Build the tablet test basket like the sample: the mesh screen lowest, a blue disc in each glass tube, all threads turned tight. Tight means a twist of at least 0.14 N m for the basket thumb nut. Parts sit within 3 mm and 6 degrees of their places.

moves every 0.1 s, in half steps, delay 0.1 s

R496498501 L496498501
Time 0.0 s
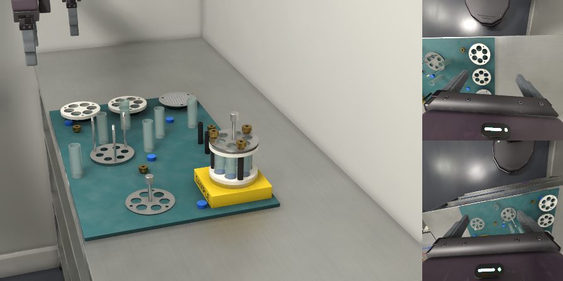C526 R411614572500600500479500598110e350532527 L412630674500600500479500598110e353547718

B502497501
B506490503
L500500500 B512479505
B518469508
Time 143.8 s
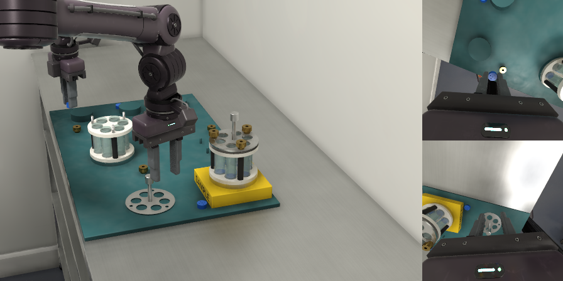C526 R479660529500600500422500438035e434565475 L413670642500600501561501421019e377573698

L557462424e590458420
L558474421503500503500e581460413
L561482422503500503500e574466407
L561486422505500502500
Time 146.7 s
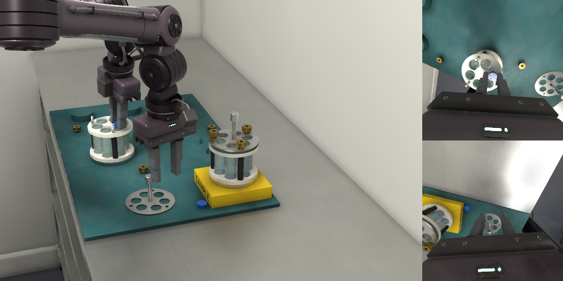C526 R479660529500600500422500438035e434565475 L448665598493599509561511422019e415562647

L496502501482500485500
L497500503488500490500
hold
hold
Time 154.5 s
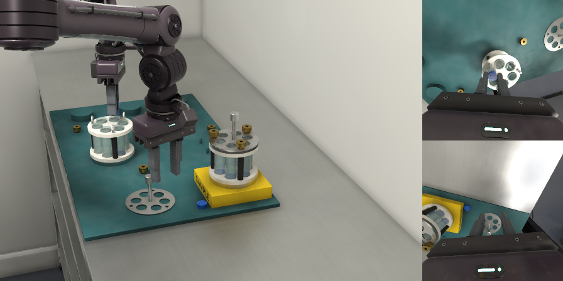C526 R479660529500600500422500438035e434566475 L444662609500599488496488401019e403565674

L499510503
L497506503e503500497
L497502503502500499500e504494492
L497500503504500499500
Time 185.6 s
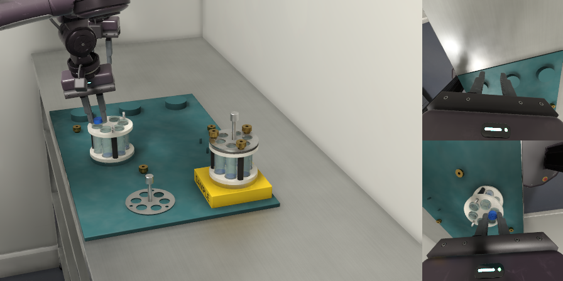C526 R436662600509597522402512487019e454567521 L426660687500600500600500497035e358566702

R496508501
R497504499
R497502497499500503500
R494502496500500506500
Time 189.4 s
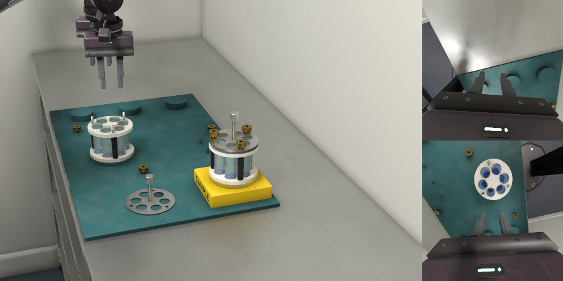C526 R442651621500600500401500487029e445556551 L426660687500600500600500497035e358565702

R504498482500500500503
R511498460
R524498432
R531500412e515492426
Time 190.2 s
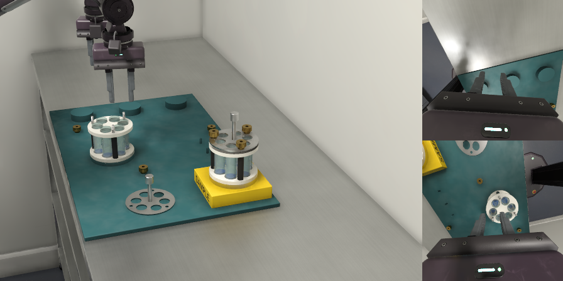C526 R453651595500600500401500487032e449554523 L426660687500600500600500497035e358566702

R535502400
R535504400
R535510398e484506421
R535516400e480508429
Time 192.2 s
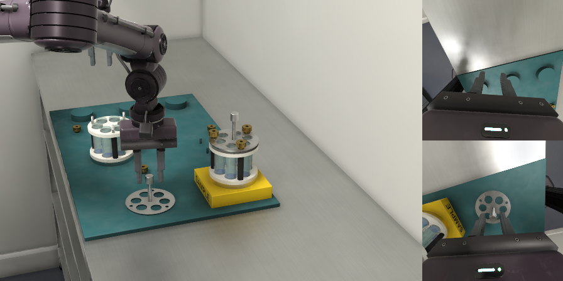C526 R470675550500600500401500487032e446571489 L426660687500600500600500497035e358566702

hold
hold
R497498499500500500476
hold
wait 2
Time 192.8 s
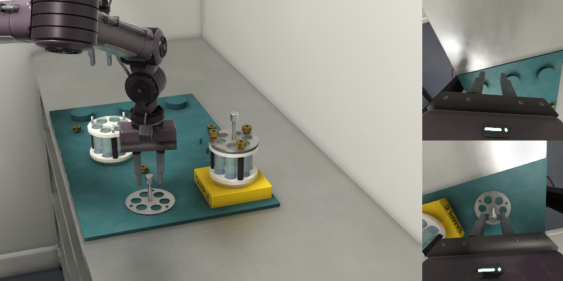C526 R469676550500600500401500487032e446571489 L426660687500600500600500497035e358566702

hold
hold
R499496498
R499482498
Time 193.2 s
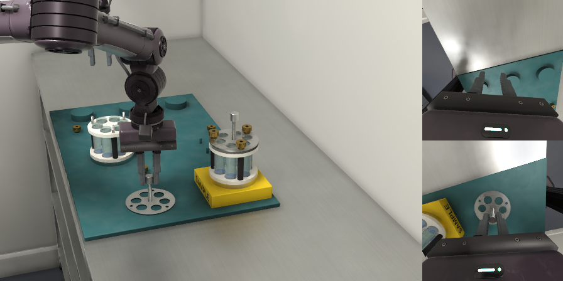C526 R469676550500600500401500487017e446571489 L426660687500600500600500497035e358566702

R498464501
R493440509499504498500
R487422522499508498500
R477420541500514500500
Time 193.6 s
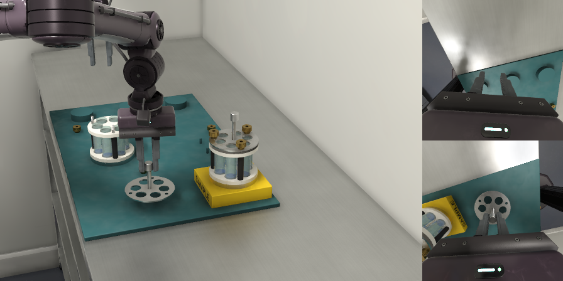C526 R469666552500600500401500489017e445569488 L426660687500600500600500497035e358566702

R470428556500522500500e509466537
R464442569500526500500e512456555
R459454579500530500500e513456565
R456466582500532500500e514466574
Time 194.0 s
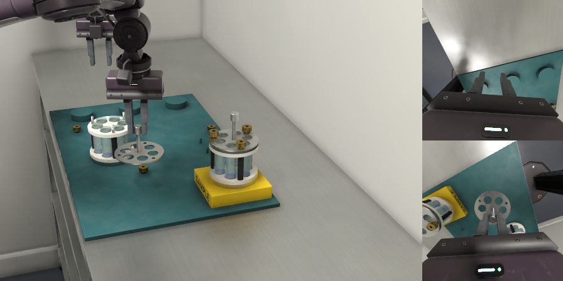C526 R462652565500600499400500506017e446561495 L426660687500600500600500497035e358566702

R454474583501532502500e510466579
R454482583503534501500e508474580
R455488585502534499500e510490584
R457492580500532500500e510502584
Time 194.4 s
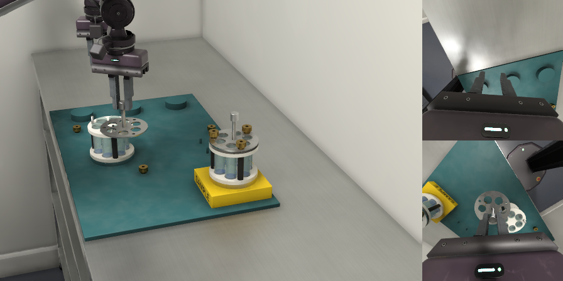C526 R452647584500600500405500531017e448553512 L426660687500600500600500497035e358566702

R459496575500530500500e506506579
R466498564502526499500e503508565
R473502548502520499500e502508551
R482506526502512499500
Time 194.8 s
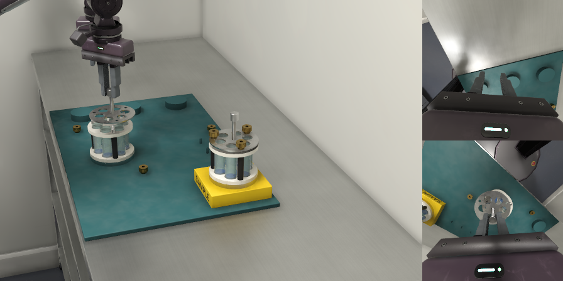C526 R444647600500600499413500550017e449554528 L426660687500600500600500497035e358566702

R490510508500506500500
R497506499
hold
hold
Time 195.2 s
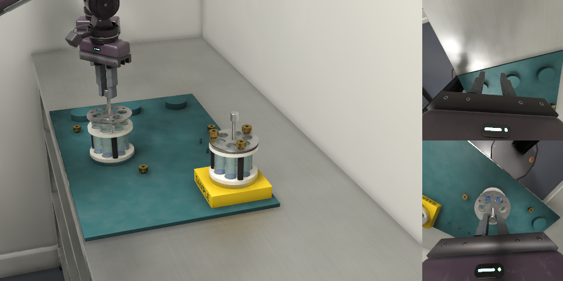C526 R443649603500600499416500554017e449555533 L426660687500600500600500497035e358565702

hold
hold
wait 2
R500498494
hold
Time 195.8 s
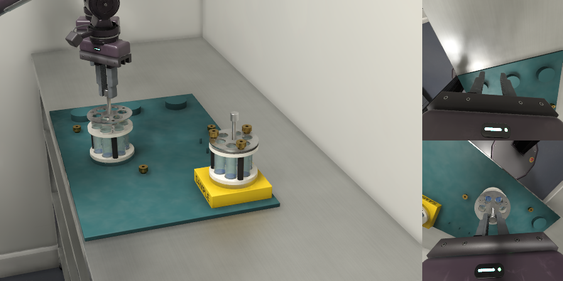C526 R443649603500600499415500553017e449555533 L426660687500600500600500497035e358565702

hold
R497496499
R497498499
R497502499
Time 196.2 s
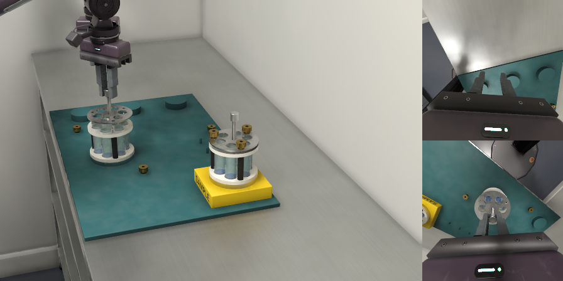C526 R443649603500600499415500553017e449555533 L426660687500600500600500497035e358565702

R497506497
R497506497
R497506497
R497506499
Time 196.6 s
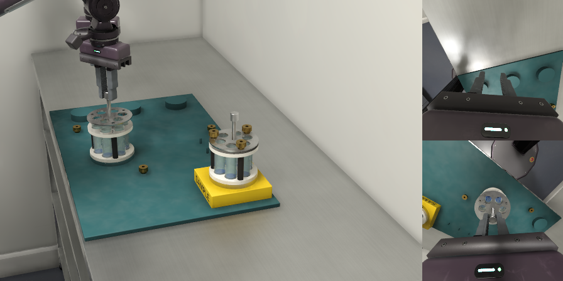C526 R443650603500600499415500553017e449556533 L426660687500600500600500497035e358565702

R497506499
R499504496
R499500496
hold
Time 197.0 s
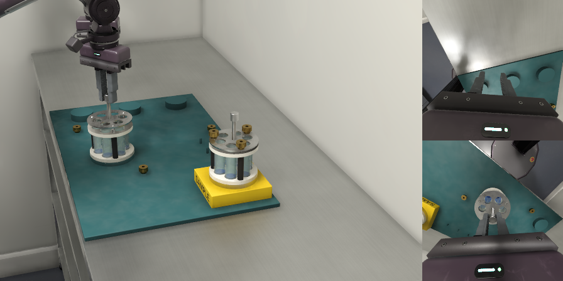C526 R443652603500600499415500553017e450557534 L426660687500600500600500497035e358565702

hold
R499504496
R499508498
R499508498
R499506496502500499514
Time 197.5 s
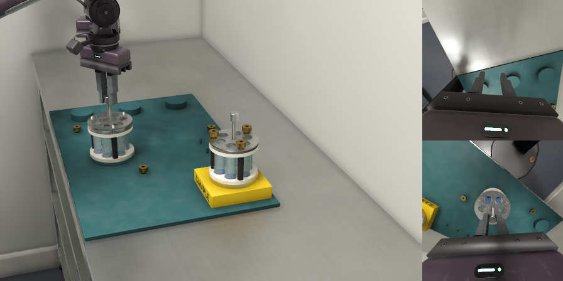C526 R443653603500600499415500553017e450558534 L426660687500600500600500497035e358566702

R497502497
R497500497500500500500
hold
hold
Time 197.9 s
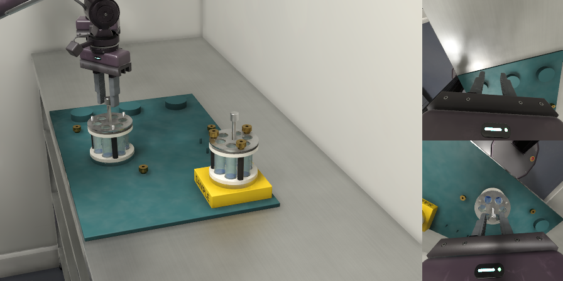C526 R442654603500600500415500553031e450558534 L426660687500600500600500497035e358565702

hold
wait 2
R499482496 L494498479500494500497
R502466493500498500504 L490498457500488500497
R511466472500490500500 L483498430500482500500e517492494
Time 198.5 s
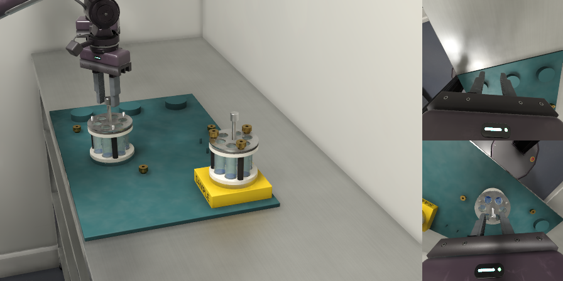C526 R442653603500600500415500553031e450558534 L426660686500600500600500499035e358566702

R522474445500480500500 L479500410500474500500
R532486424500472500500e494484432 L479504397500470500500
R539496415500466500500e492488426 L478510393500470500500
R541498415500466500500e489494425 L476518396500470500500
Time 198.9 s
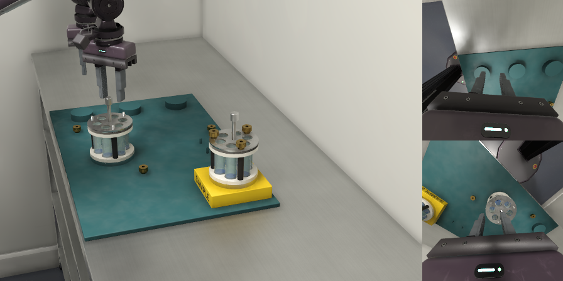C526 R448647591500600500408500538035e448553518 L422661665500600500598500520032e365564700

R539498415500466500500e488498426 L475526398500470500500
R539500415500464500500e484500427 L476540406498472501500
R540500413500464500500e479500431 L482552417498476501500
R538498413500466500500 L487556443500482500500
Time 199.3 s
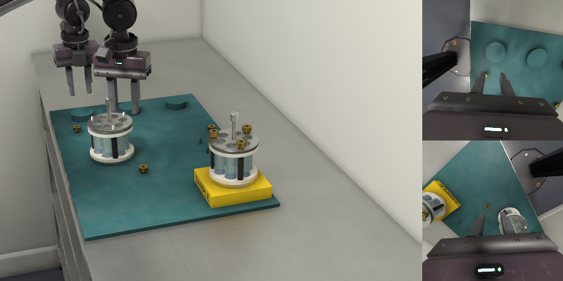C526 R457647574500600500401500516035e446553505 L417667646500600500592500538032e375565697

R539498415500466500500 L492552467500490500500
R539500415497464499500 L494540485
R539502415497464499500 L496526495
R538504418500466500500e474510454 L496512501499500498500
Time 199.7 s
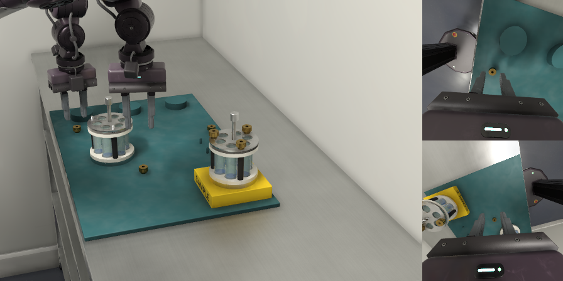C526 R466647555500600500401500489035e440554490 L416678637499600500589500546032e386571692

R538510418500466500500e477510460 L496502501
R536520418500466500500e481514466
R534530426499468498500e488520474
R527538445499476498500e498528484
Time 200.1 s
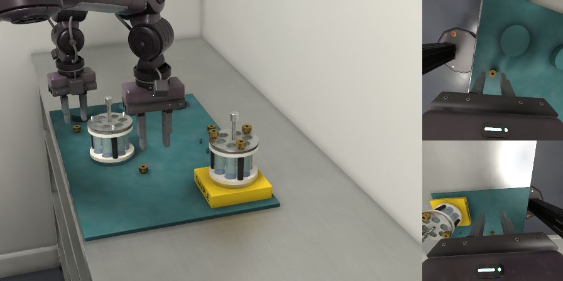C526 R476651535499600500408500461035e434559478 L416680637500600500589500546032e386572693

R515540465499484498500e505532490
R506532483e508526497
R500520496e510520503 L496500501
R496508501500500500500
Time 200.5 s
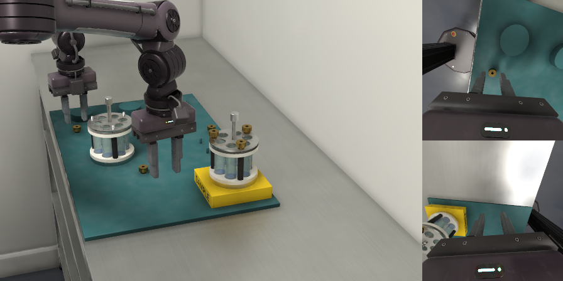C526 R480659528500600500412500452035e434564475 L416680637500600500589500546032e386572693

hold
R498498501
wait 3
R497498503
R496498506 L500498500
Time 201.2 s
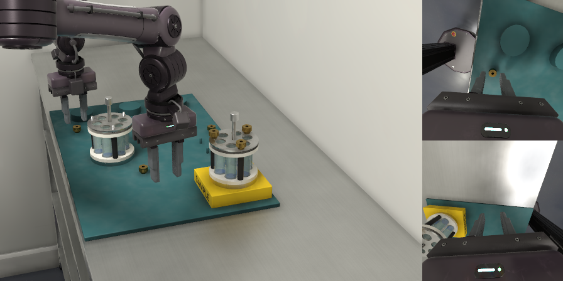C526 R480660528500600500412500452035e434565475 L416680637500600500589500546032e386572693

hold
hold
hold
L497514499e504518500
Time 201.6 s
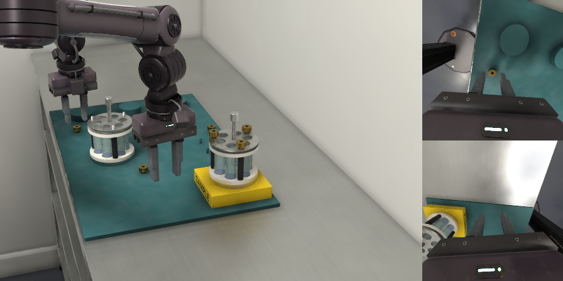C526 R479660529500600500412500452035e434565475 L416680637500600500589500546032e386572692

L497526499e502534506
L496528501
L498522501
L498514501
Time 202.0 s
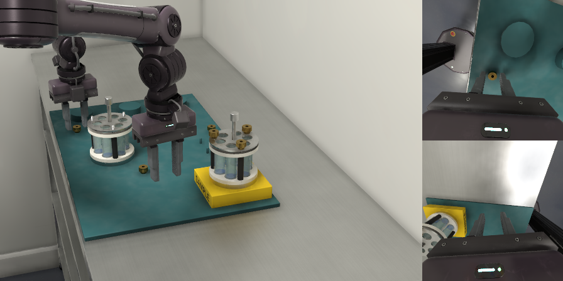C526 R479660529500600500412500452035e434565475 L416685636500600500589500546032e387577693

L498508501
hold
hold
L497498499500500500468
hold
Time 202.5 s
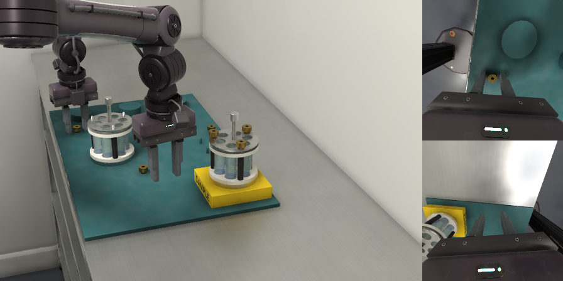C526 R479660529500600500412500452035e434565475 L416687636500600500589500546032e387578693

L498500501
hold
hold
hold
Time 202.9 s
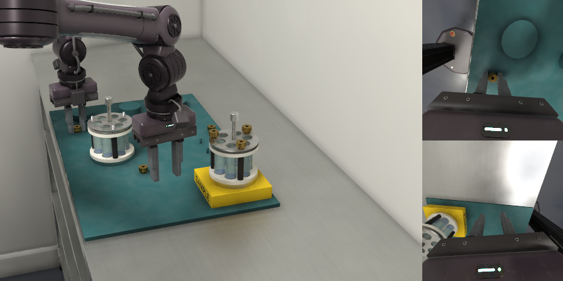C526 R479660529500600500412500452035e434565475 L416687636500600500589500546020e387579692

L496496501
L498480501
L499458498500498500500
L508432493500494500500
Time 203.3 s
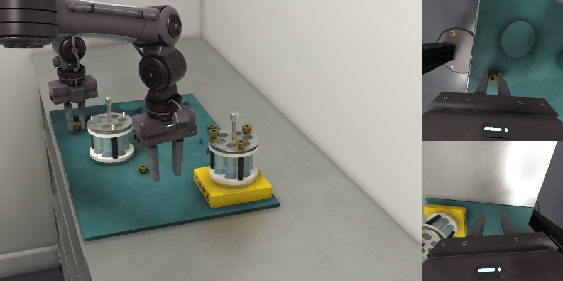C526 R479660529500600500412500452035e434565475 L416684636500600500589500546019e387578693

L518412485500490500500
L536412472500484500500e516452479
L552422457500476500500e537454461
L569440445500468500500e555466446
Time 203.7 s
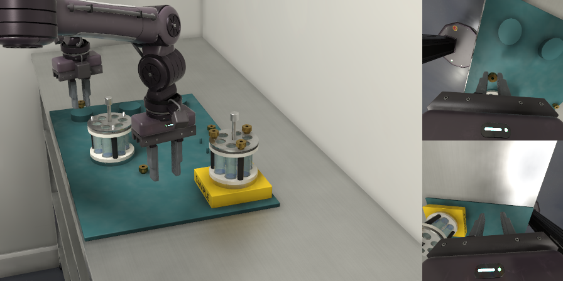C526 R479660529500600500412500452035e434565475 L424664630500600500582500557019e389567689

L578458439500466500500e560466433
L578474439500464500500e560476427
L574484441500466500500e555494431
L564494449499470498500e547504438
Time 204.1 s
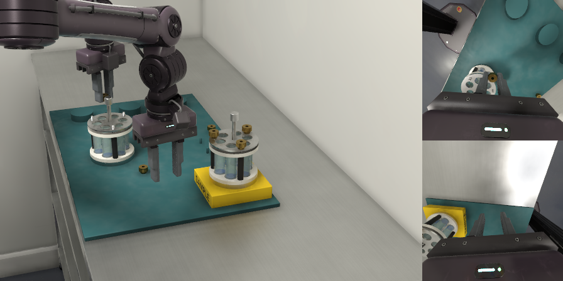C526 R480660529500600500412500452035e434565475 L442658617499600500564500577019e402562674

L549500460499476498500
L530506478499486498500
L512512491499494498500
L501510497
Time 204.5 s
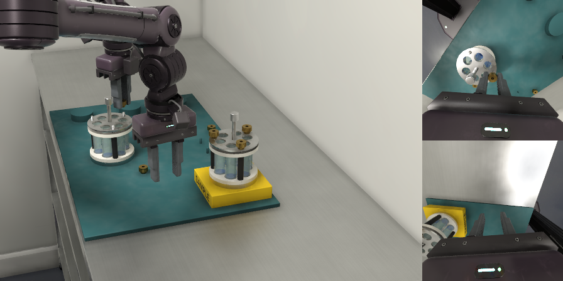C526 R480660529500600500412500452035e434565475 L450659611500600500554500584019e408564666

L498502501
L498498501500500500500
hold
hold
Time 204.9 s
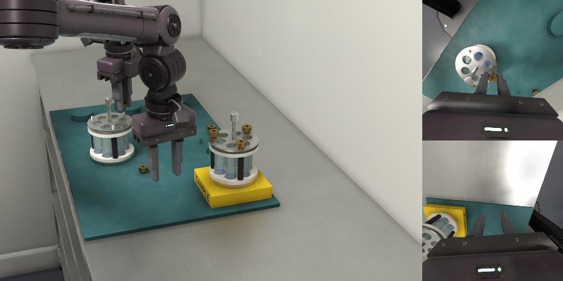C526 R479660529500600500412500452035e434565475 L450660610500600500554500584019e408564666

L497502503
L497506503
L497508503
L496510501
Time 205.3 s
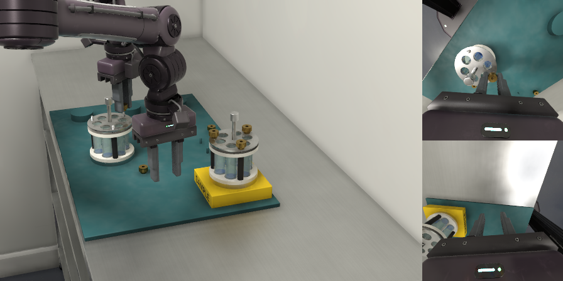C526 R479660529500600500412500452035e434565475 L450661611500600500554500584019e408565666

L498512501
L498514501
hold
L496502501
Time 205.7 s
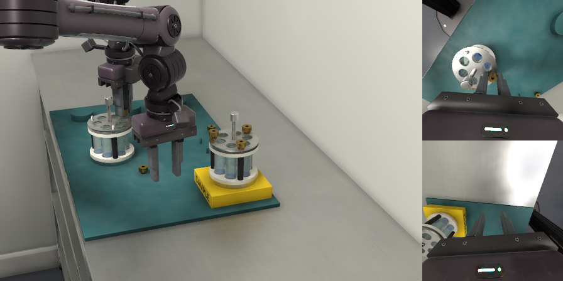C526 R479660529500600500412500452035e434565475 L450663610500600500554500584019e409566666

hold
hold
L496502501500544500500
L496502501500588500500e501482487
L496502501500602500500
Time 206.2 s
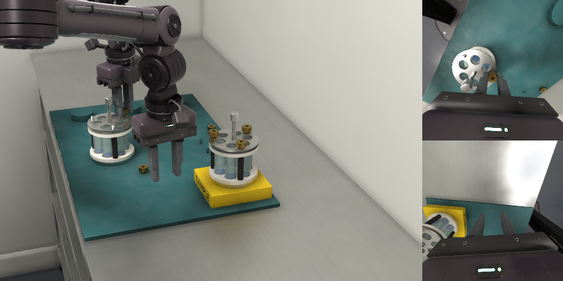C526 R479660529500600500412500452035e434565475 L450663610500600500577500563019e409564665

L496502501500604500500e500474483
L496502501500606500500
L496502501500606500500
L498502501500604500500e499472479
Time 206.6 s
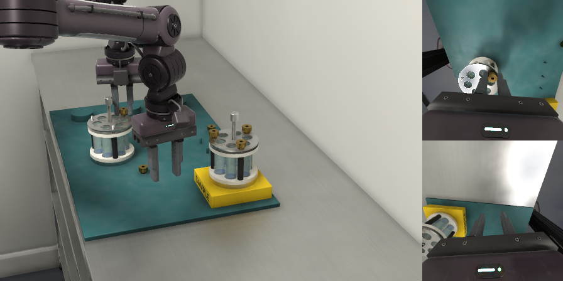C526 R479660529500600500412500452035e434565476 L450663610500600500599500490019e408558662

L498502501500604500500
L498502501500604500500
L498502501500606500500e497474475
L498502501500606500500
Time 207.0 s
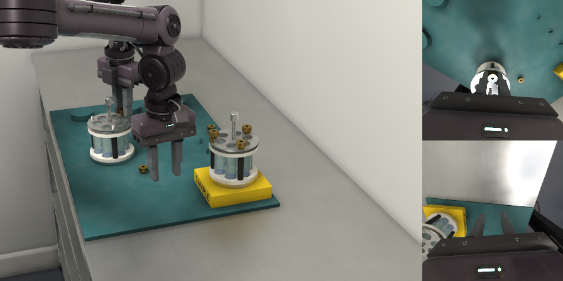C526 R479660529500600500412500452035e434565476 L450663610500600500571500429019e408554659

L498502501500604500500
L498502501500604500500e500494489
L498502501500604500500e503506501
L498502501500604500500
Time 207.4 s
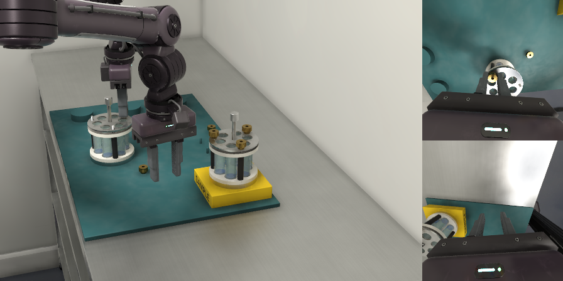C526 R479660529500600500412500452035e434565476 L450663611500600500490500401019e406549655

L498502501500604500500e503502497
L498502501500604500500e505510502
L498502501500604500500e503504497
L498502501500606500500e503504497
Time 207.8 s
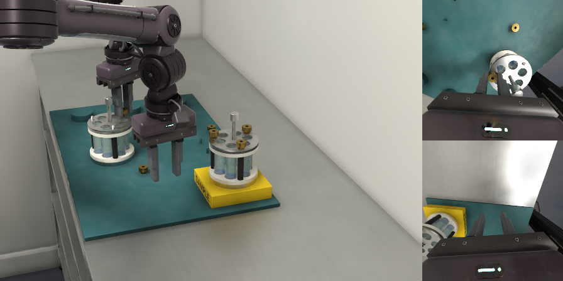C526 R479660529500600500412500452035e434565475 L450663611500600500429500429019e407549655

L498502501500606500500e503504497
L498502501500604500500e505504496
L497502499500604500500e505504496
L497502499500604500500e504502492
